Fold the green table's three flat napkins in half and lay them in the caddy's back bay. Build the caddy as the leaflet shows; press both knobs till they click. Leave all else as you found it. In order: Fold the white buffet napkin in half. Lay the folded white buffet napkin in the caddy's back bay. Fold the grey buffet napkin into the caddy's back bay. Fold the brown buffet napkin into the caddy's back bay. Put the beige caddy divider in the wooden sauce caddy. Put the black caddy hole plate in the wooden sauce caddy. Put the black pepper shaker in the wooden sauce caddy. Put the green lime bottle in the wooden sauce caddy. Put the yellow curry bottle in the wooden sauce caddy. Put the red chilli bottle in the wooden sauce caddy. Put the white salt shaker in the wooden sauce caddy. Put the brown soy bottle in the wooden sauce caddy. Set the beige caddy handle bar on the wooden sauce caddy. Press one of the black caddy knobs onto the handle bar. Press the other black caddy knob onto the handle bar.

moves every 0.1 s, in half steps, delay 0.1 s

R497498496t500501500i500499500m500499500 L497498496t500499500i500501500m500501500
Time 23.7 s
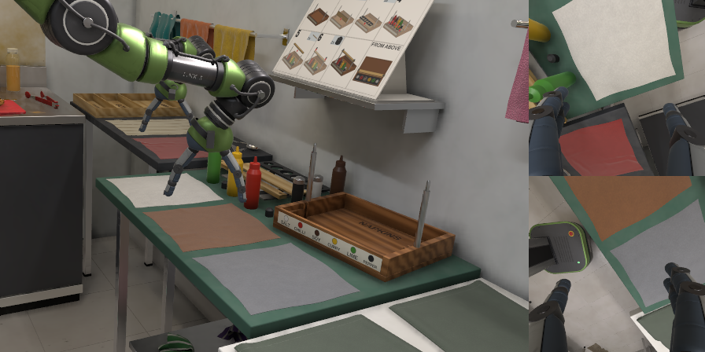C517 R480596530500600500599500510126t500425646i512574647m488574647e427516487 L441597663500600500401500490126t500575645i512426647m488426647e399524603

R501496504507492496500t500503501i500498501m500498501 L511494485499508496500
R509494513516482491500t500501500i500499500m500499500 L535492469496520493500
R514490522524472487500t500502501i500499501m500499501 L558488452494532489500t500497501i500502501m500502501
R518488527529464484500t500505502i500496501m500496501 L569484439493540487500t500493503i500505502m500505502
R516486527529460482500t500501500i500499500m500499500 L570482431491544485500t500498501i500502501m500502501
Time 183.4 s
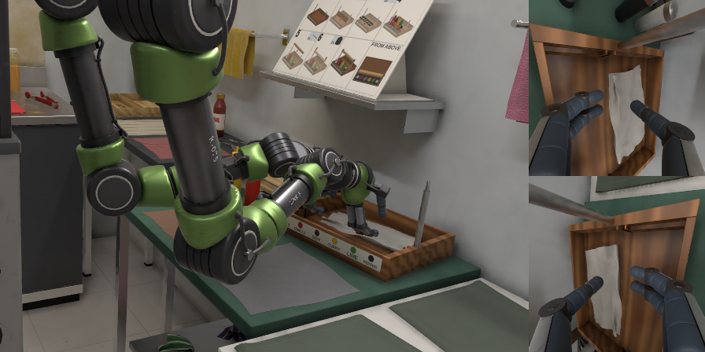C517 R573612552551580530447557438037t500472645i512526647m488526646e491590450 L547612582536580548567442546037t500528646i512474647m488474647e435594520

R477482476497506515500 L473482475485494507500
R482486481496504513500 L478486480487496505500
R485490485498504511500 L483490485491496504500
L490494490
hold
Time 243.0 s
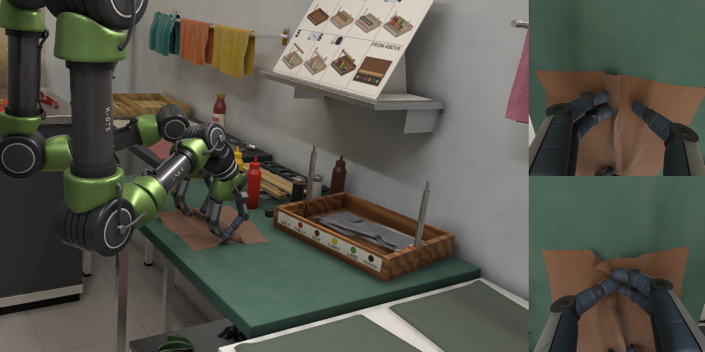C517 R490632563500600500415499447000t500492640i512503643m488505643e439597479 L468632597499600499585501553020t500524643i512485644m488490644e372597569

Lt500489497i500511498m500511498
Rt500512495i500487495m500490496 L498504498t500492498i500508498m500510498
Rt500513494 Lt500491498i500507499m500511497
Rm500490495 L498506500t500489496i500507498m500512495
Ri500487494m500489495 L500506500i500507498m500512495
Rt500514494 Lt500488495i500508497m500513495
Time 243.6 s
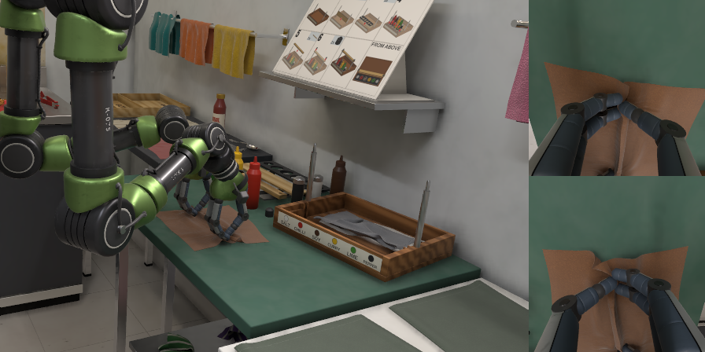C517 R490632563500600500415500447000t500492641i512502644m488504643e439597479 L468632597499600499585501553000t500511641i512499642m488500643e372597569

hold
R498506500i500487494 Lt500487495
Rt500514493 Lm500514494
Lt500486494i500508496
hold
R498508498
hold
L500506500
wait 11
R500506500
hold
hold
hold
R498498500i500486493 L500498500
R498490500 L500488500500498502500
R498476500 L502474500
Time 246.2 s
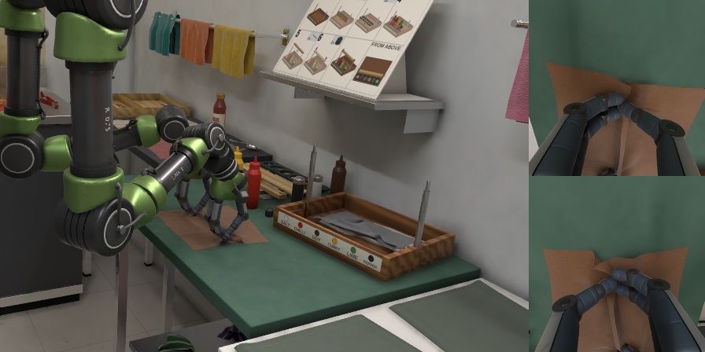C517 R490632563500600500415500447000t500492641i512502644m488503643e439597479 L468632597499600499585501553000t500511641i512500642m488500644e372597569

R500462500500498500500 L502458500502496500500t500485493i500508496m500515493
R500450500 L502448500
R500446500502498500500 L502444500504496497500
R502444502504498497500m500489495 L504444501503496495500i500509496
R505446503505498493500 L505446503505498493500m500515492
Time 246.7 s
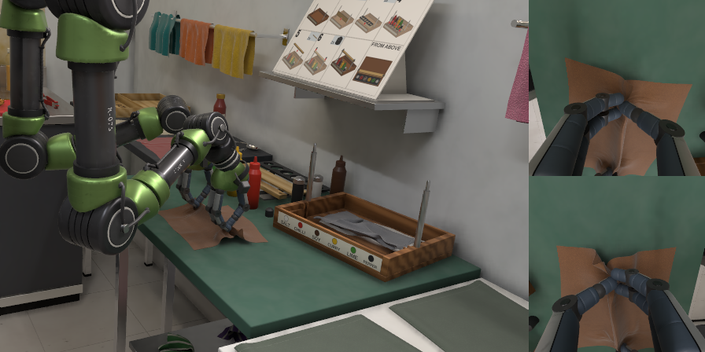C517 R491625563500600500416500446000t500492641i512501644m488503643e439597480 L469625597499600500584500554000t500512642i512501642m488500644e374597569

R507446505506498491500 L507446503506498491500
R507448507508498488500 L507448503508498488500t500484493
R509448506509498486500 L507448503509498486500
R509448506509498486500 L507448505509498486500m500516492
R511448506509498486500 L507448505509498486500i500509495
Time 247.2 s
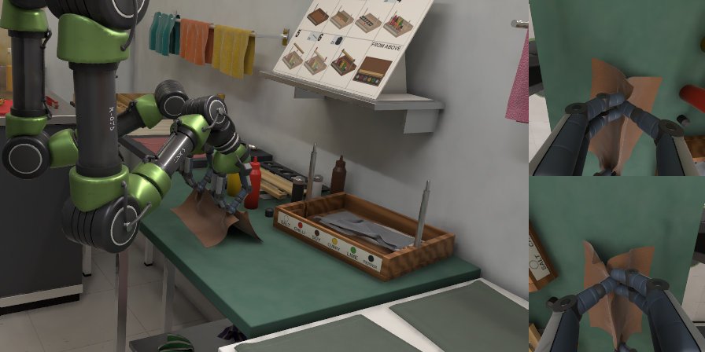C517 R492615564505600504417507445000t500492641i512501644m488503644e440597482 L470615598506600504583493556000t500511642i512501643m488500645e376597570

R511446506509498486500 L509448504509498486500
R512448508509498486500 L509448504509498486500t500484492
R512448508509498486500 L511448506510498488500
R512448508509498486500m500489494 L511448506510498488500
R512448508509500486500 L512448508510500488500
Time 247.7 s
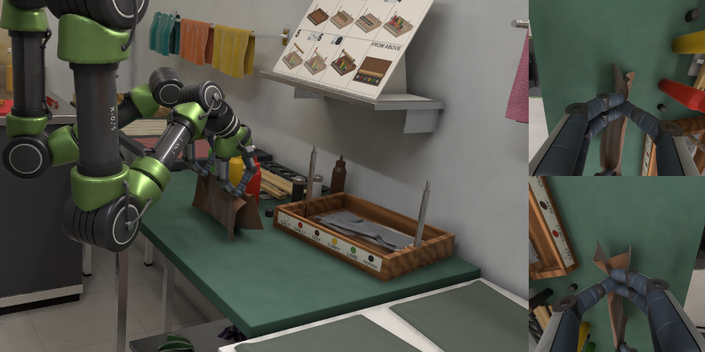C517 R495605566515598510419518445000t500492641i512501644m488503644e440597483 L472605599515598510581482556000t500511642i512501643m488501645e376597570

R514450507509500486500 L511448506509500486500
R514450507509500486500 L512450508509500486500
R514454507508498488500 L511454506509498486500
R512458508508498488500 L511458506508498488500
R509468506t500514493 L509468504506498491500
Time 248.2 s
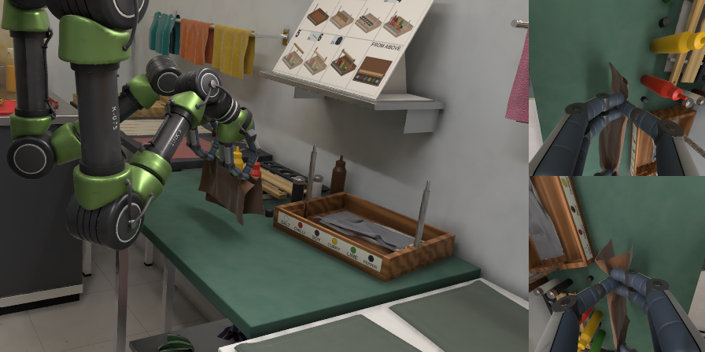C517 R498595568523596516421529446000t500492641i512501644m488503644e441596485 L475595601523596517579471555000t500511642i512501643m488501645e379597571

R507476503505500493500 L507476503505500493500
R504486501 L502486502
hold
hold
hold
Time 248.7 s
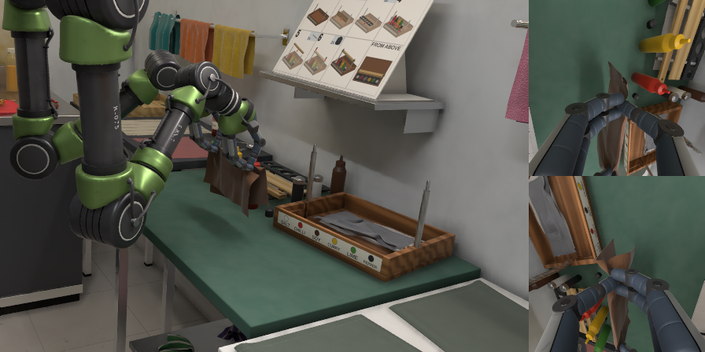C517 R500591569527594519423533446000t500492641i512501644m488503644e442596486 L477591602528594520577466554000t500511642i512501643m488501645e380597571

hold
hold
hold
hold
B500496500
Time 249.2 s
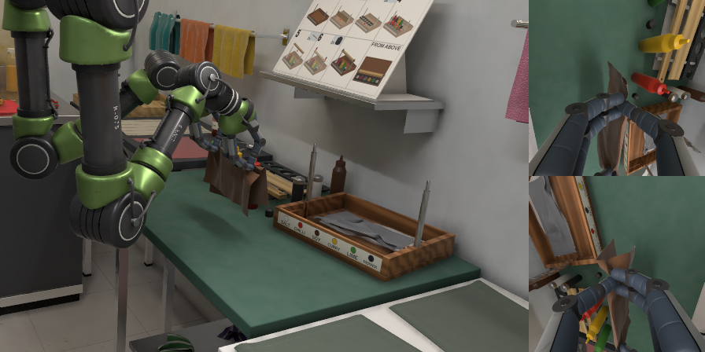C517 R500591569528594519423534446000t500492641i512501644m488503644e442596486 L477591602528594520577466554000t500511642i512501643m488501645e380597571

B500486500
B500473500
B500460500
B500449500
B500440500
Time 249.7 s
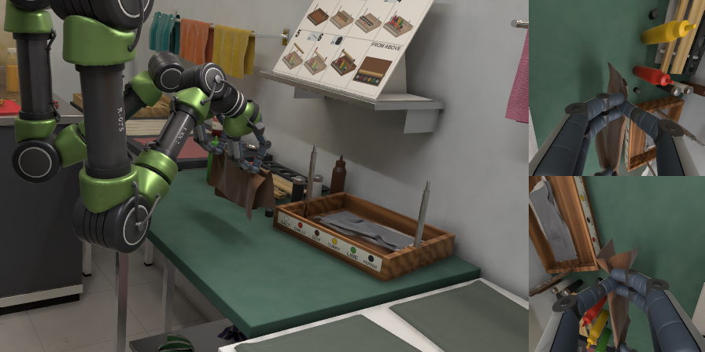C517 R504591562528594519423534446000t500492641i512501644m488503644e447596478 L481591594528594519577466554000t500511642i512501643m488501645e385597563

B500435499
B500432499
B500433500
B500436500
B500442500
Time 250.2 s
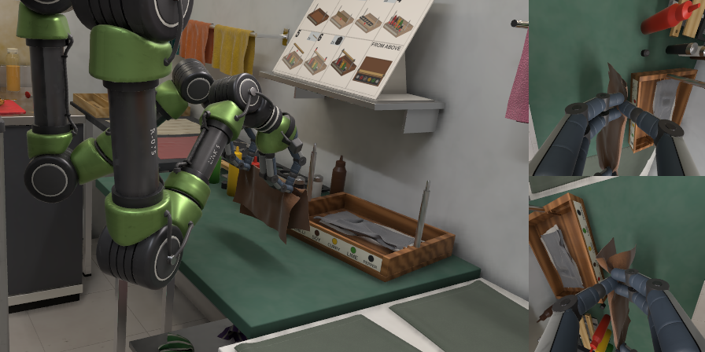C517 R520591536528594519423534446000t500492641i512501644m488503644e464596450 L497591569528594520577466554000t500511642i512501643m488501645e403597535

B500450500
B500460500
B500472499
B500486500
hold
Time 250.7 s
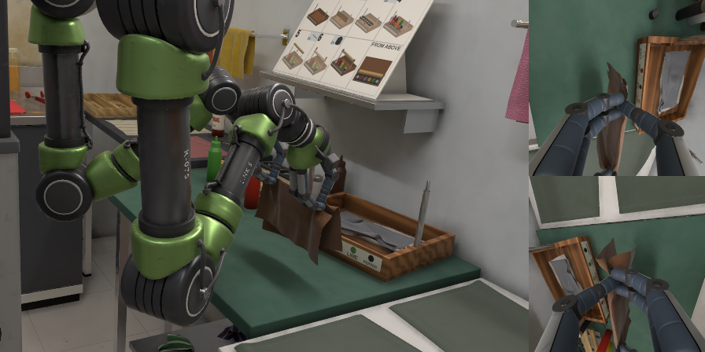C517 R535591513527594520423534446000t500492641i512501644m488503644e477596430 L512591546527594520577466554000t500511642i512501643m488501645e415597515

hold
hold
hold
L503498493
hold
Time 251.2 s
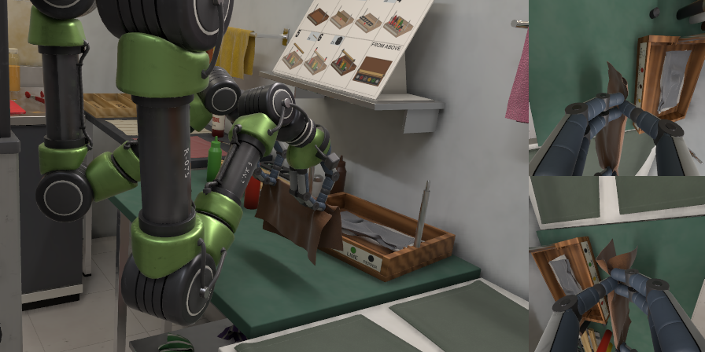C517 R535591513528594519423534446000t500492641i512501644m488503644e477596430 L512591545528594519577466554000t500511642i512501643m488501645e415597514

hold
hold
hold
hold
hold
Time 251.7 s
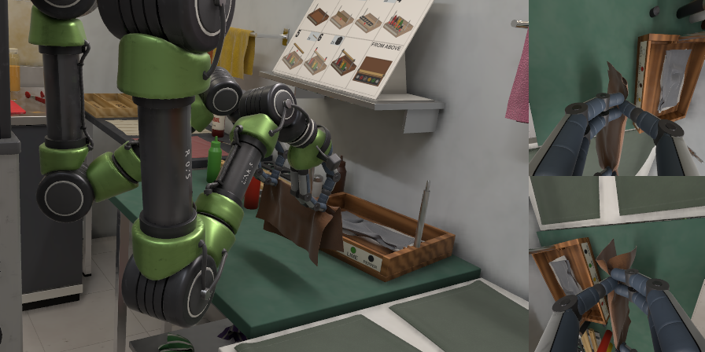C517 R535591512528594519423534446000t500492641i512501644m488503644e477596429 L512591545528594520577466554000t500511642i512501643m488501645e416597514

hold
hold
R504496509501498496500 L503496505504498497500
R512492520503496493500 L507492515507496496500
R523488536504492487500 L516488527511492494500
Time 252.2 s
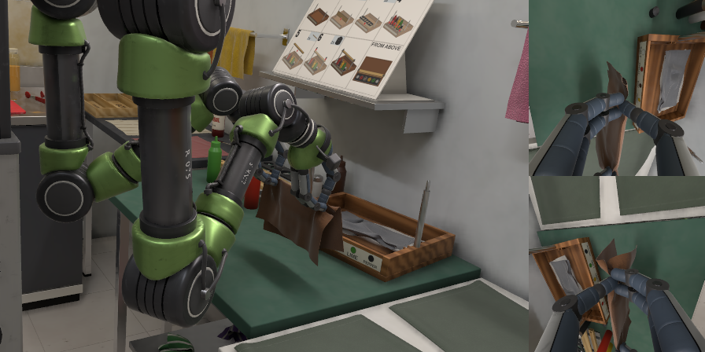C517 R535591512528594519423534446000t500492641i512501644m488503644e477596429 L512591545528594520577466554000t500511642i512501643m488501645e416597514

R532486549505490485500 L524486538515490491500
R540486559506488480500 L532486547516490491500
R543486563506488480500 L536486550518490490500
R545486562506490480500 L539488551518492490500
R547488560506490480500t500514493 L541490551518492490500
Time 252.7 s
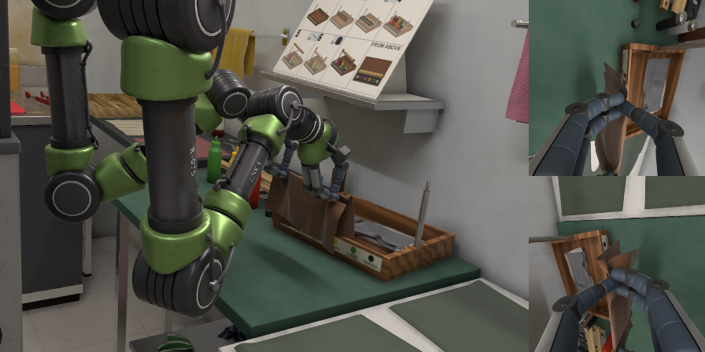C517 R543588523536590524431544442000t500492641i512501644m488503644e480596434 L518588553531590531571456555000t500511642i512501643m488501645e419597515

R549490560504492481500 L543492553516494491500
R551494559505492483500 L545494552517494493500
R552496559505492483500 L549496551515496493500
R554498557505492483500 L551498551515498493500
R556500556505494485500 L553500553515500495500
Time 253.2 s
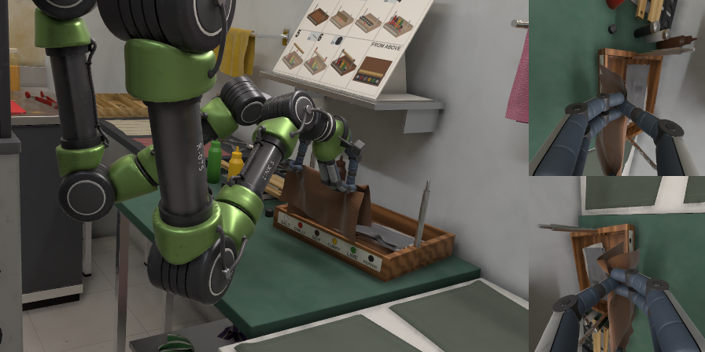C517 R553587535545584529440553440000t500492641i512501644m488503644e483594441 L527587564534584541567447552000t500511642i512501643m488501645e425596516

R558502554503496485500 L555502552515502495500
R557504552504496487500 L557504552513504495500
R557506552502496487500 L559504551511504496500
R557508552 L559506551510504498500
R559508551500498492500 L559508551508504498500
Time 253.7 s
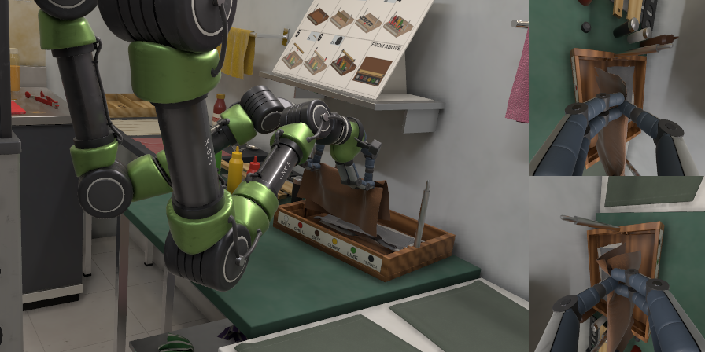C517 R564588545552580531447559439000t500493641i512501644m488503644e488592448 L538588574537580548566441547000t500511642i512501643m488501645e432595519

R559510551499498494500 L559510551506504501500
R557512552499498494500 L557512552
R557512552 L557512552
R557514552 L557512552502502500500
R559512551 L557514552
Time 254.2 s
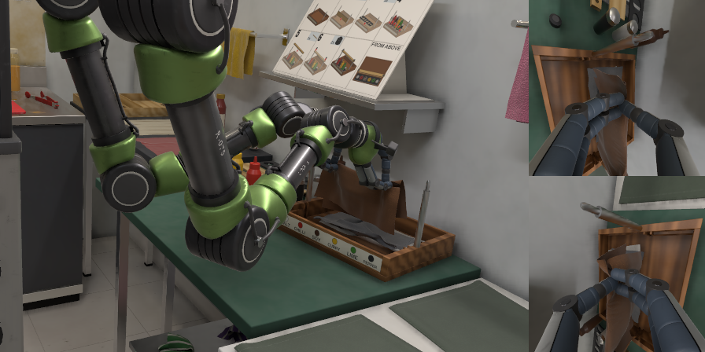C517 R576590556554578531450560438000t500493641i512501644m488503644e494587456 L550590584538578550567440544000t500511642i512501643m488501645e441593523

R557512552 L555512552
R557512552 L555512550
R557512552 L554512548
R559512551 L554514548
R559514551 L554514548
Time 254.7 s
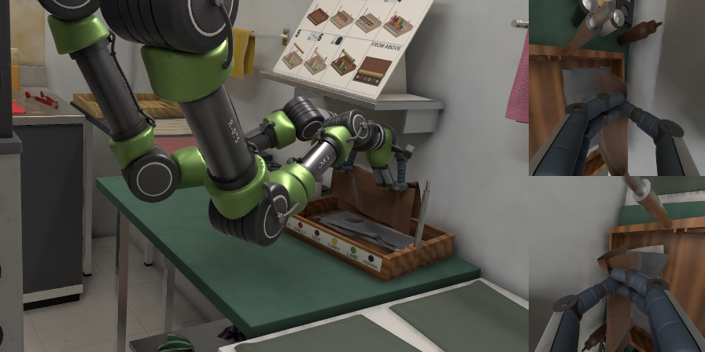C517 R587593566554578531450560438000t500493641i512501644m488503644e502580466 L561593595538578550568440543000t500511642i512501643m488501645e451588528

R557514552 L554514548
R557514550 L552514547
R552512547 L547512544
R545510540 L542510537
R534508530 L532508528
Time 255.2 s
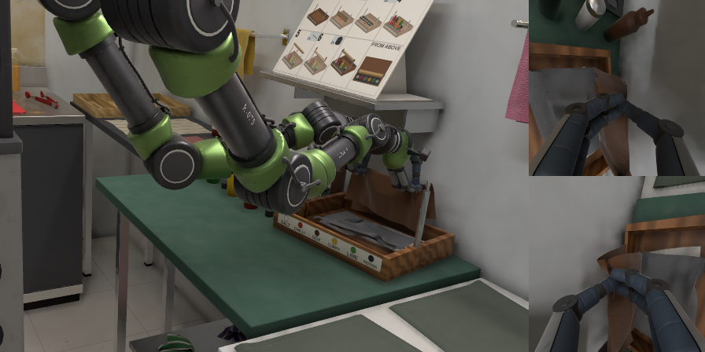C517 R599596576554578531450560438000t500493641i512501644m488503644e510570475 L572597604538578550568440543000t500511642i512501643m488501645e460583534

R525506522 L522506520
L513502512
hold
hold
hold
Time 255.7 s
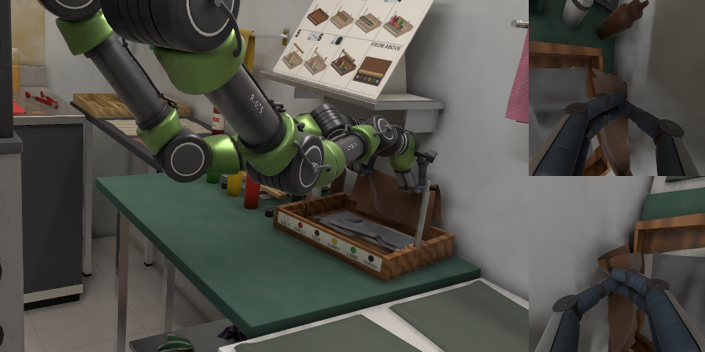C517 R603598580554578531450560438000t500493641i512501644m488503644e514563480 L576598607538578550567440543000t500511642i512501643m488501645e465579537

hold
R500498498500498500500
hold
L499496496
hold
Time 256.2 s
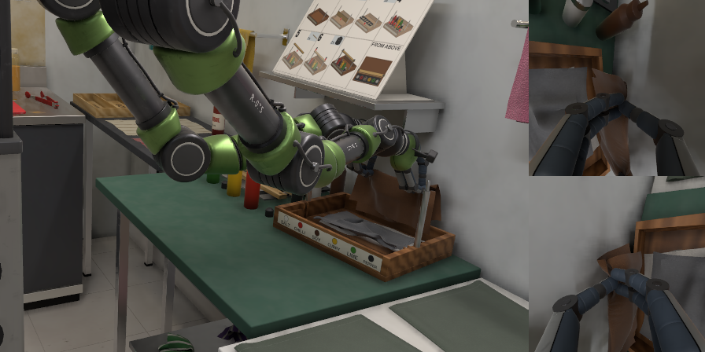C517 R603598580554578532450560438000t500493641i512501644m488503644e514563480 L576598608538578550567440543000t500511642i512501643m488501645e465579537

R497496496
hold
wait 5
R496500491 L495500495
R491502485 L490504492
R484508479502502500500 L485510485
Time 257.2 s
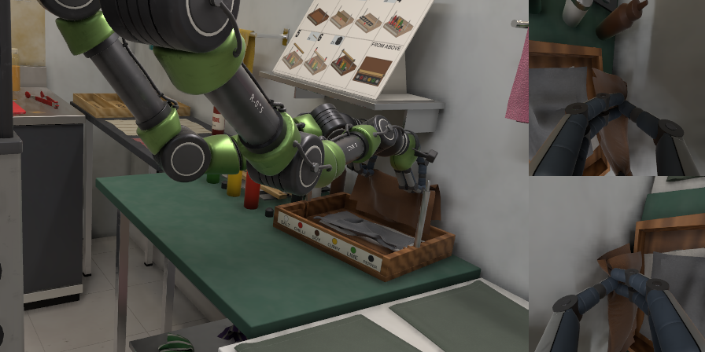C517 R603598580554578532450560437000t500493641i512501644m488503644e514563480 L576598607538578550567440543000t500511642i512501643m488501645e465579537

R478512474 L480514480
R474518473 L477518478
R472520471 L477522476
R472524473 L477524478
R473526475 L477528476
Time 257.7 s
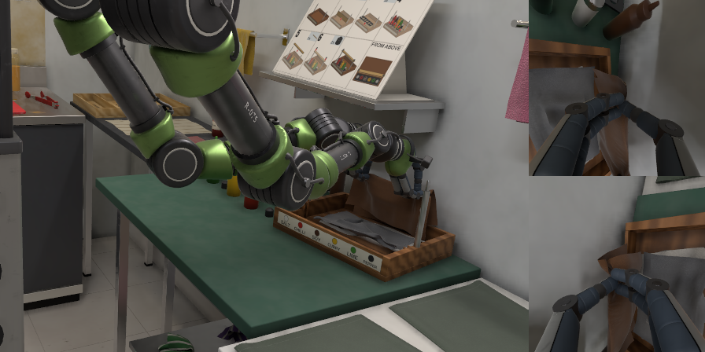C517 R599601576554578532450561438000t500493641i512501644m488503644e511569476 L572600604538578550567440543000t500511642i512501643m488500645e461582534

R475528474 L477528478
R475530476 L475532478500498502500
R475530476 L475530478
R475532476 L475530478
R477532476 L477530478
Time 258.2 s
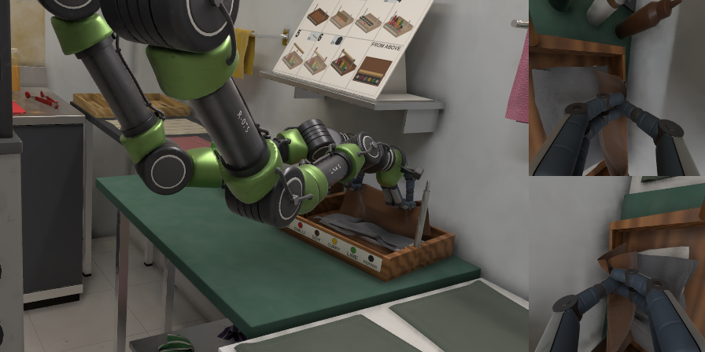C517 R594606572554578532450561438000t500493641i512501644m488503644e507575471 L568606600537578550567440543000t500511642i512501643m488500645e456585531

R475532476 L477532478
R475532478 L477532478
R475530478 L477530478
R475530478 L477530478
R475532476 L477530478
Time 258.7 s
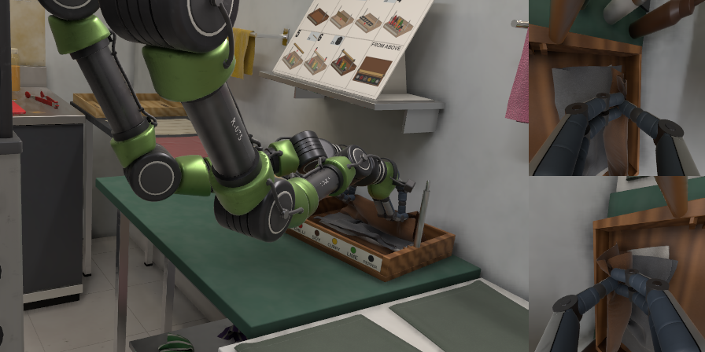C517 R591612568554578532450561438000t500493641i512501644m488503644e503579466 L564612597537578550567440543000t500511642i512501643m488500645e451588529

R475530476 L475530476
R477530476 L473530479
R479526478 L474526481
R481522477 L476524482
R484516483 L481516485
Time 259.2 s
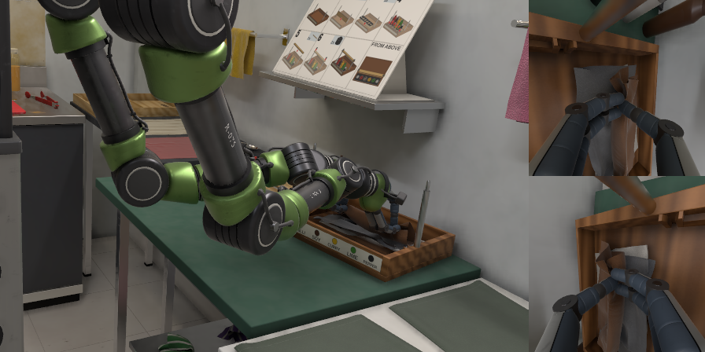C517 R586618564554578532450561438000t500493641i512501644m488503644e500583462 L560618593537578550567440543000t500511642i512501643m488500645e446591526

R489512486 L485512489
hold
R497502495
hold
hold
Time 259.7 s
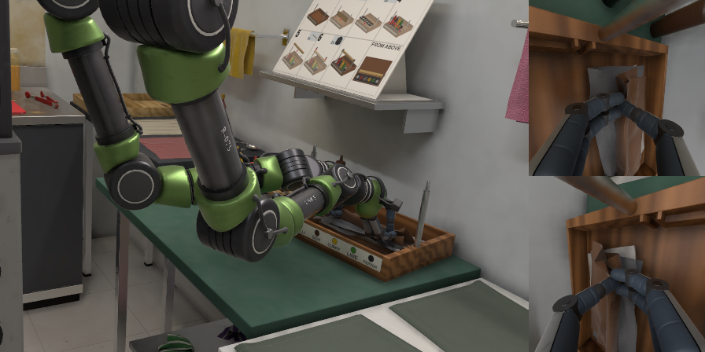C517 R584621562554578532450561438000t500493641i512501644m488503644e498585460 L557621591537578550567440543000t500511642i512501643m488500645e443592525

hold
hold
R499498496
hold
hold
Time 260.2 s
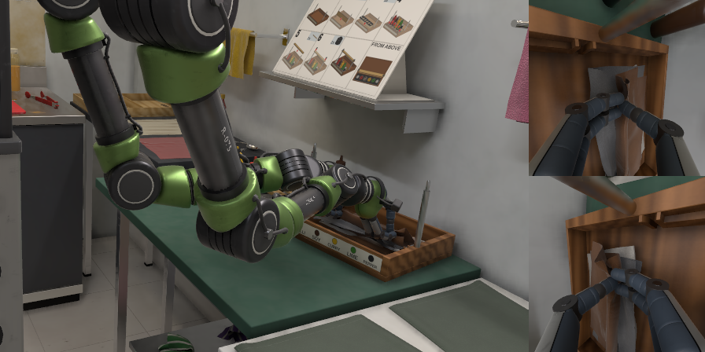C517 R584621561554578532450561438000t500493641i512501644m488503644e498585460 L557621591537578550567440543000t500511642i512501643m488500645e443592525

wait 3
R495498495 L495500497
R493498493 L493500493502502500500
R487500488498500500500 L488502490
R485502485 L483502487502502498500
R482504483 L481504485
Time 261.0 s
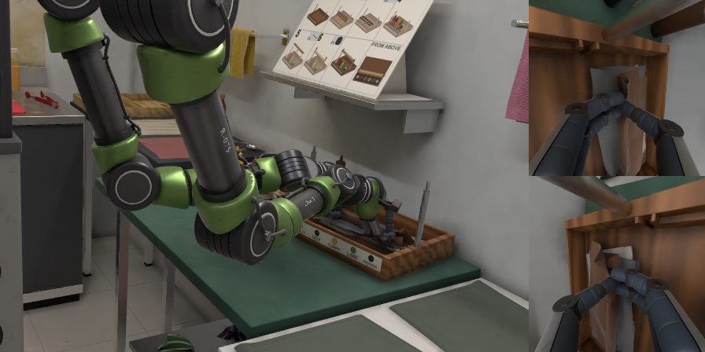C517 R583622560554578532450560438000t500493641i512501644m488503644e497585459 L556622590537578550568440542000t500511642i512501643m488500645e442592524

R482504483 L481504485
R485504485 L483506485
R487506484 L483506487
R489504488 L488504490
R492502491 L491504494
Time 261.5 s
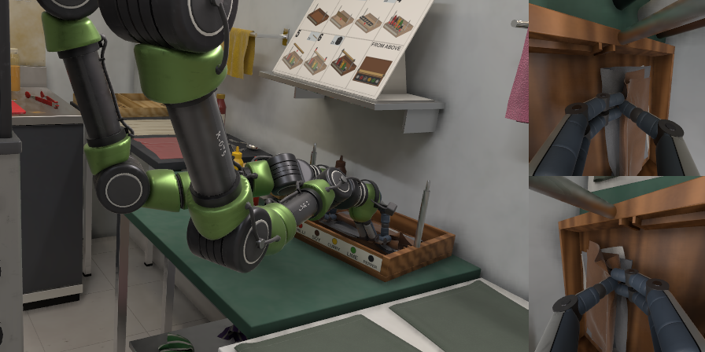C517 R580623558554578531450560438000t500493641i512501644m488503644e495587456 L553623588538577550567439542000t500511642i512501643m488500645e438593523

R495502493
hold
hold
hold
R500498500500498500500 L497496496
R500496500502498500500t500509497i500493496m500494497 L499492496498498502500t500488496i500504498m500509495
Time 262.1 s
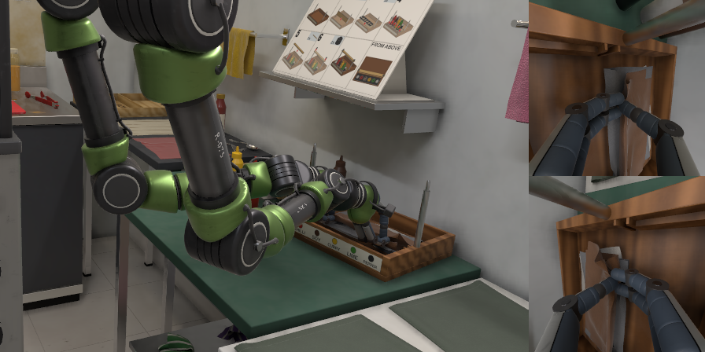C517 R579623557554578531450560438000t500493641i512501644m488503644e494588455 L552624587538577550567439542000t500511642i512501643m488500645e437594522

R502494500t500500501i500504500m500503501 L499490496t500497500i500493501m500496499
R502492500t500492504i500513502m500511503 L500490498t500504503i500485503m500486501
R502490500t500488504i500516502m500513503 L500490500500500500500t500508503i500483503m500483501
R500490500m500510502 Lt500507503i500488503m500487502
R500490498t500492501i500509500m500508500 L500490500t500507501i500491501m500490501
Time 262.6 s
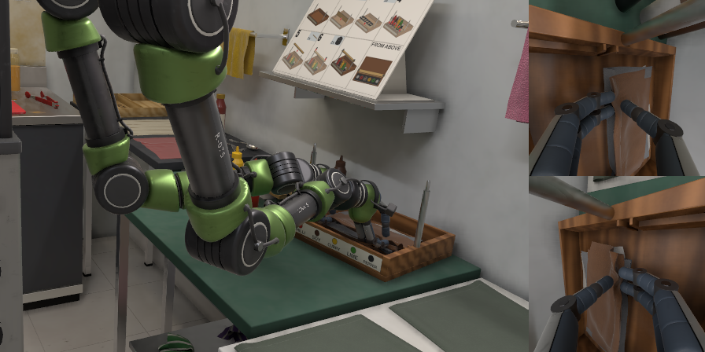C517 R580622557554578532450560438012t500484645i512514646m488514646e495588455 L552622587537578550568440543012t500515645i512486646m488487646e438594522

R500490498t500496500i500504500 Lm500495500
Rt500495500i500505500m500506500 L500490500t500506500i500494500m500494500
R500492500 L500490498i500496500m500496500
hold
hold
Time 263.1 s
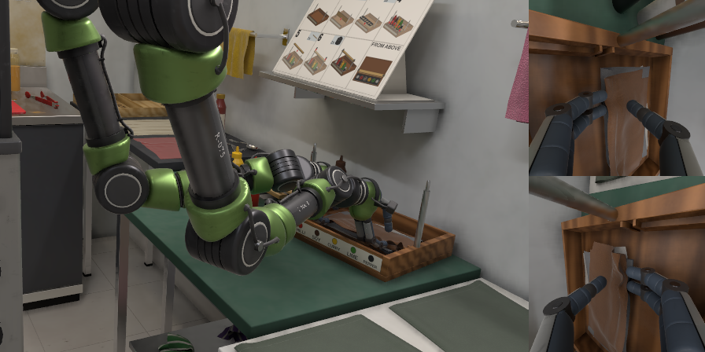C517 R580621557554578532450560438028t500477645i512522646m488521646e495588455 L552621587537578550568440543028t500523646i512478647m488478647e438594522

R498496498
hold
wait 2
Rt500499500i500502500m500502500 Lt500501500i500499500m500499500
R500498500497500505500 L500498500498500500500
R500498502492502510500t500496500i500504500m500504500 L502498498496500501500t500503500i500497500m500497500
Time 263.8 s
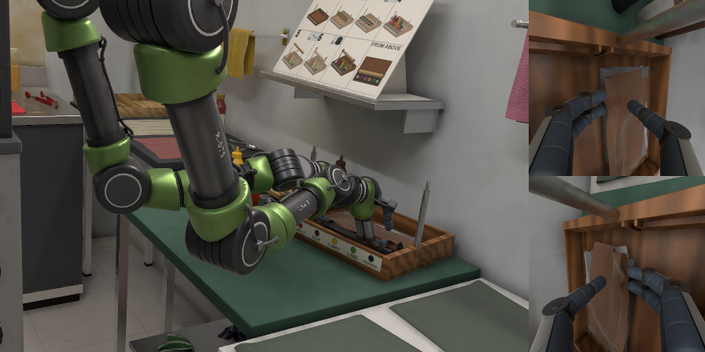C517 R580621557554578532450560438029t500476646i512523646m488522647e495588455 L552621587537578550568440543030t500524646i512477647m488477647e438594522

R499498506487504519500m500504500 L502498498492498502500
R498498511483506526500t500496500i500503500m500504500 L503498495488498502500t500504500i500497500m500497500
R498496513480506531500t500496500i500504500m500504500 L503498495486498501500i500497500m500497500
R498498513478506533500t500496500i500504500m500504500 L505498495484498501500t500504500i500496500m500497500
R498500513476506533500t500495500i500506500m500505500 L505498495484498501500m500497500
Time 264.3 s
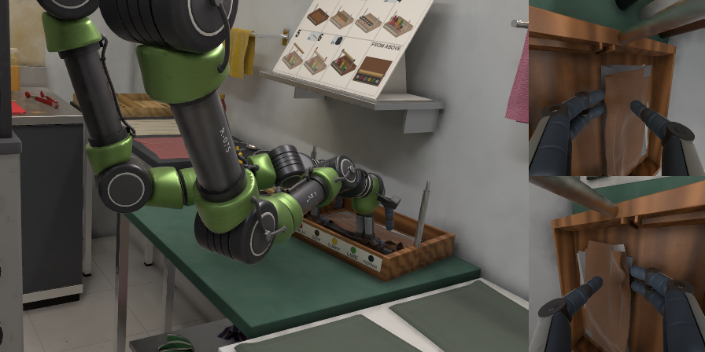C517 R580621558545586525442549435039t500471646i512527647m488528647e498584460 L553621587536581546568443547037t500528646i512474647m488473647e439593523

R496500513476506533500i500504500 L503498495484498503500t500503500i500497500m500497500
R496502511481506528500t500495500i500505500m500505500 L503500495486498503500m500497500
R497506507484504522500 L501500496490498502500i500498500
R496510503489504516500t500498500 L501502496492498502500t500501500
R498512500492502512500 L499506496
